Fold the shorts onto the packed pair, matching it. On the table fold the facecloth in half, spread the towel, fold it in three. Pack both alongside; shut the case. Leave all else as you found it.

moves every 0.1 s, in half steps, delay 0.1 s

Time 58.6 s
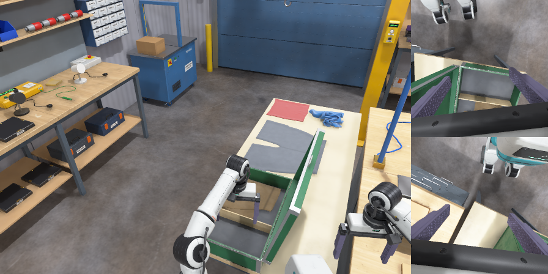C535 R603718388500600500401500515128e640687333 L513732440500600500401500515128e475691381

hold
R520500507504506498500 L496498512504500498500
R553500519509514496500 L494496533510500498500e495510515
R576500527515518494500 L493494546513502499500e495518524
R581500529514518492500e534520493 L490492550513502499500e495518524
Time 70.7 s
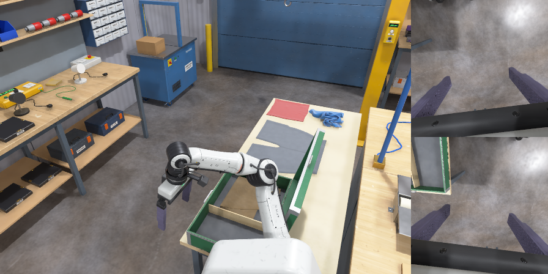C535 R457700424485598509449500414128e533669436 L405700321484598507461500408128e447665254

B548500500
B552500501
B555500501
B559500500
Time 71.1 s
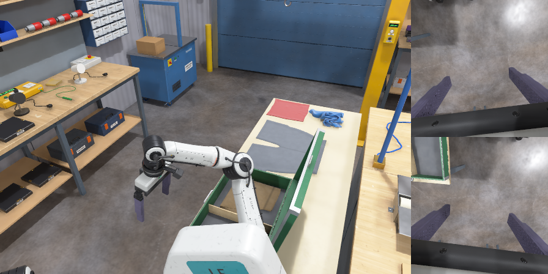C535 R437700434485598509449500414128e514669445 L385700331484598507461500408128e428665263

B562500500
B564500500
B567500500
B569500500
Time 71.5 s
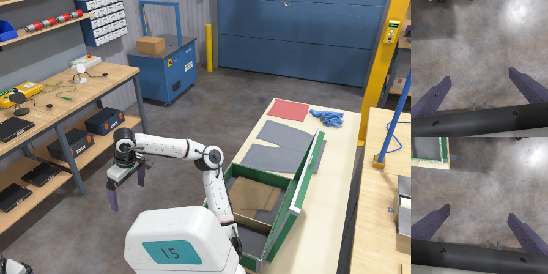C535 R413700446485599509449500414128e490669457 L361700343484598507461500408128e404665275

B571500500
B572500500
B573500501
B573500501
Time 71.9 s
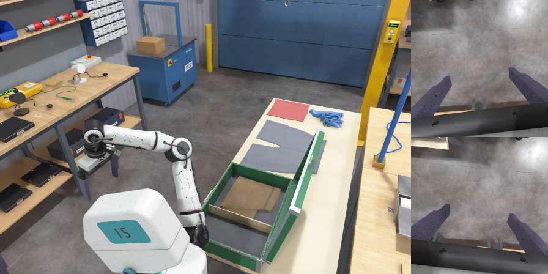C535 R385700460485599509449500414128e462669471 L333700357484598507461500408128e376665289

B574500500
B574500500
B573500500
B572500500
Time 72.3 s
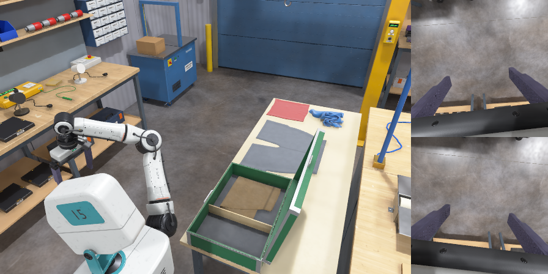C535 R355700475485599509449500414128e433669485 L304700371484598507461500408128e347665303

B571500500
B570500501
B568500501
B566500500
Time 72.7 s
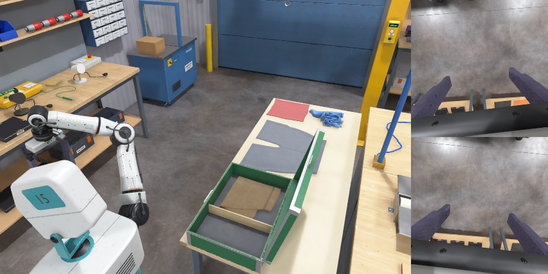C535 R327700489485599509449500414128e405669499 L276700385484598507462500408128e319665317

B563500500
B560500500
B556500500
B553500500
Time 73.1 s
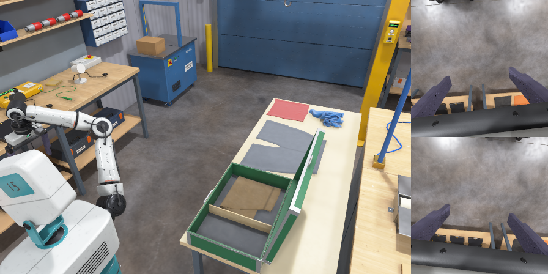C535 R303700501485599509449500414128e379669512 L251700397484598507461500408128e294665330

B549500500
B545500500
B541500500
B537500500
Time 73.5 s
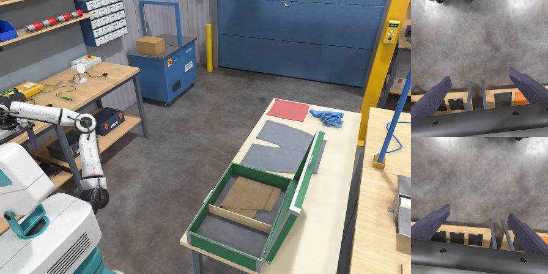C535 R284700510485599509449500414128e360669522 L232700407484599506461500408128e275665339

B532500500
B527500501
B522500501
B517500500
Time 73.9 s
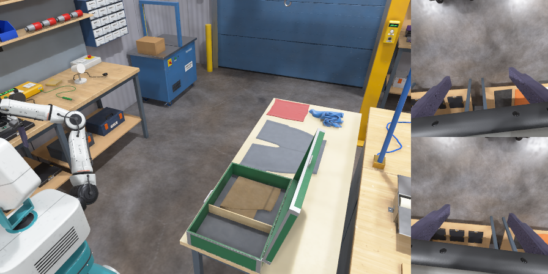C535 R272700516485599509449500414128e347669528 L220700412484599506462500408128e262665346

B512500500
B507500500
B503500499
B504500495
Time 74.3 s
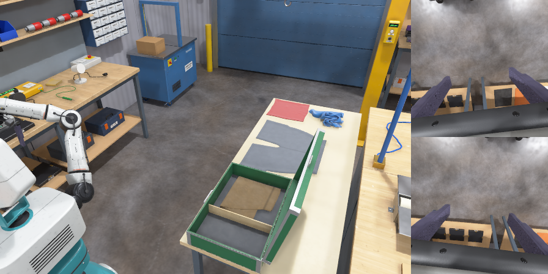C535 R268700518485599509449500414128e342669531 L216700414484599506462500408128e257665348

B508500488
B514500481
B519500474
B524499468
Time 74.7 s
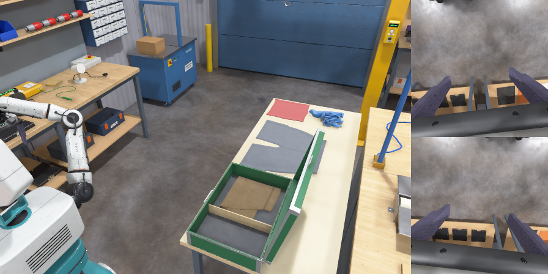C535 R269700523485598509446500416128e342669532 L213700421484598507458500409128e252665352

R501500502 L499500503 B528499462
B533499455
B537499449
B541498444
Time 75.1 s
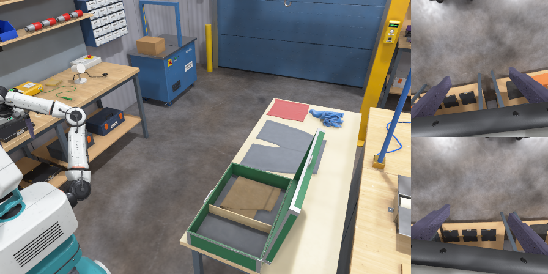C535 R271700537487598511436500423128e345669536 L203700443485598509447500415128e234665369

B544497440
L502500504 B547497435
R503502501 B550497430
B553496426
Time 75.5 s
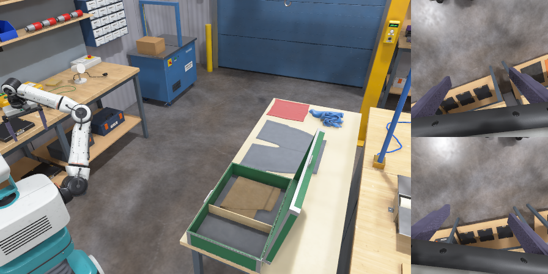C535 R277700558489598513422500437128e350669543 L193700479487598512432500427128e210665399

R501500502 B555496424
B557496421
B559496419
B560495418
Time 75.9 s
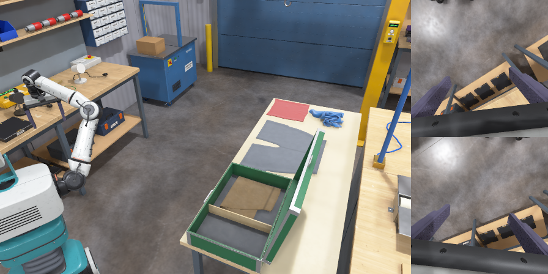C535 R291700582492598516410500457128e358669550 L190700525490599514416500445128e189665442

B560495417
B560495416
B560496416
B560496417
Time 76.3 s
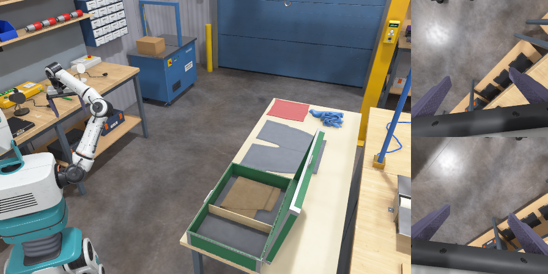C535 R312700603497599517402500481128e369669555 L200700574494599516405500468128e178665493

B559496419
B558495421
B556496423
B553496426
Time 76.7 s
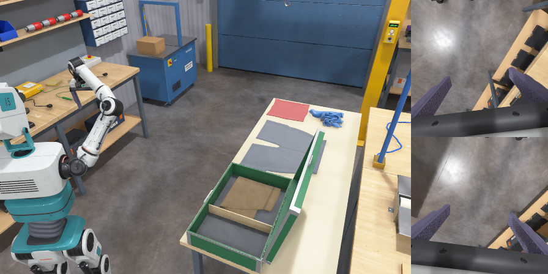C535 R336700618501599517400500506128e380669558 L221700617499599517400500492128e179665545

B550497430
B548497434
B545498438
B541498443
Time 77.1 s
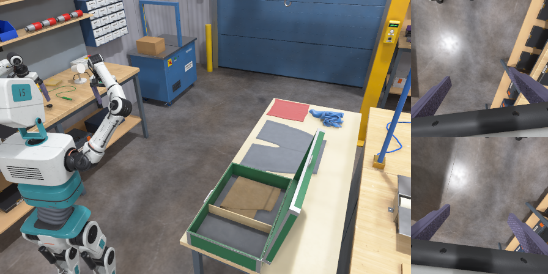C535 R360700625504599517404500527128e390669557 L246700649502599517401500513128e191665588

L499500498 B537498448
B533498454
B529499461
R498500501 B524500467
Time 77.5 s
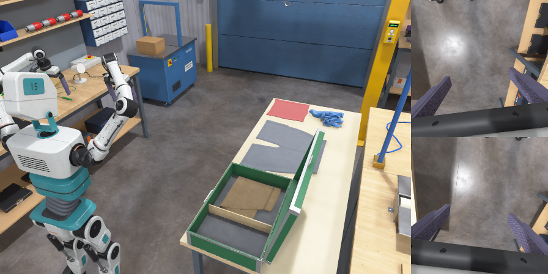C535 R377700628507599516409500541128e397669556 L269700668505599516404500528128e206665618

L497500499 B519500473
B514500480
B510500487
R497498499 L497498499 B505500494
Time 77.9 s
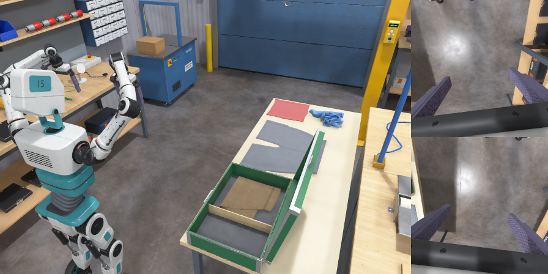C535 R386700628508599515412500548128e401669555 L281700676506599516406500535128e215665633

B503500498
B506500500
B513500500
B521500500
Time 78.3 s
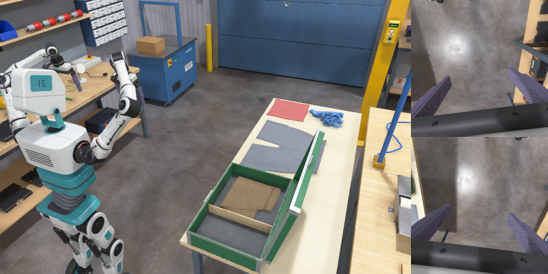C535 R387700629508598515412500548128e401669556 L282700678506598516407500536128e217665636

B528500500
B534500500
B539500499
B544500499
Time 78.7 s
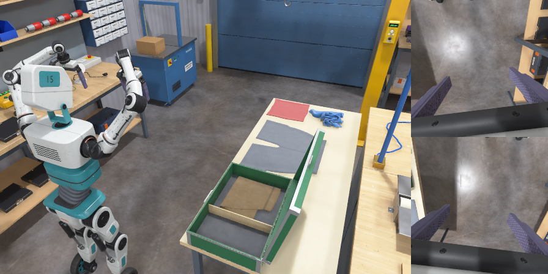C535 R392700641508598515412500548128e406669566 L287700690506598516407500536128e222665646

B549500499
L501502502 B554500500
B558500500
B562500499
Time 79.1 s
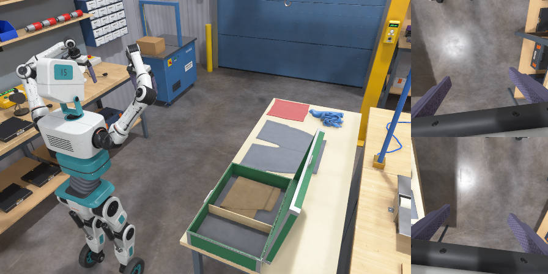C535 R402700661508598515413500548128e415669585 L297700710506598516407500536128e231665665

B565500499
B567500499
B569500499
B571500499
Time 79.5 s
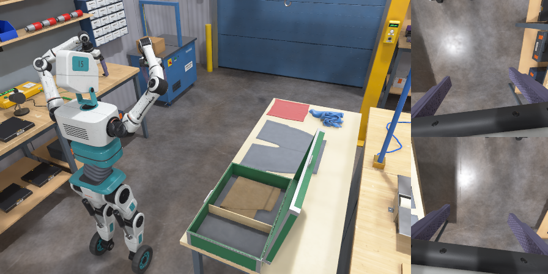C535 R414700687508599515413500549128e427669610 L310700736506598516407500536128e243665691

B572500500
B573499500
B572499499
B571500499
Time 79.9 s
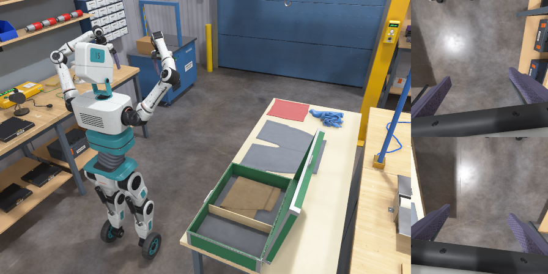C535 R426700712508599515413500549128e440669639 L322700762506598516407500537128e256665720

B570500499
B568500499
B565500499
B562500499
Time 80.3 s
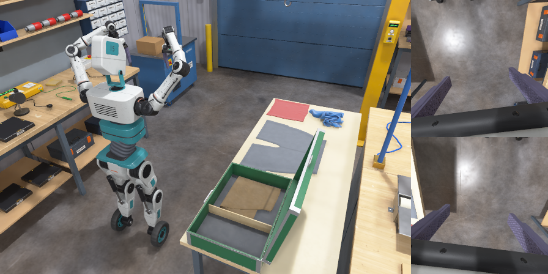C535 R441700743508599515413500549128e454669666 L337700793506599516407500537128e270665748

R499500498 B558500500
B554500500
B549500499
B544500499
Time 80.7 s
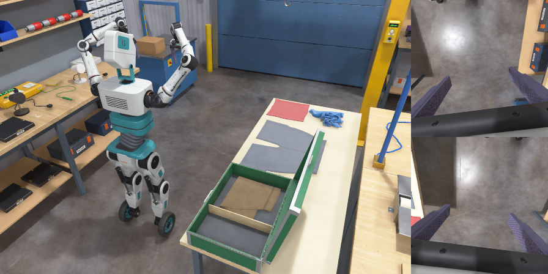C535 R452700766508599515413500549128e465669689 L348700815506599516407500537128e281665771

B539500500
B533500500
B527500500
B521500500
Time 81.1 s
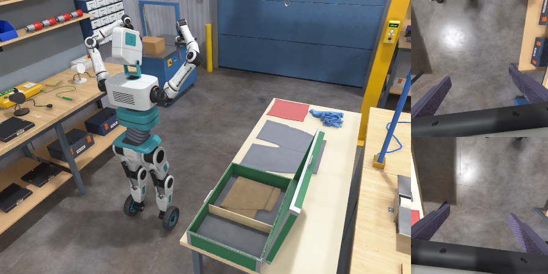C535 R459700780508599515413500549128e472669705 L355700830506599516407500537128e289665787

B515500500
B508500500
B503500498
B502500494
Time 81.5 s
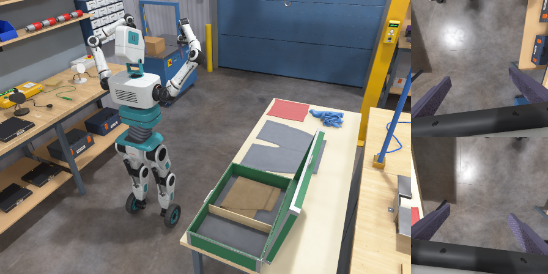C535 R462700785508599515413500549128e475669711 L358700835506599516407500537128e292665794

B505500488
B508500481
B511500474
B514500468
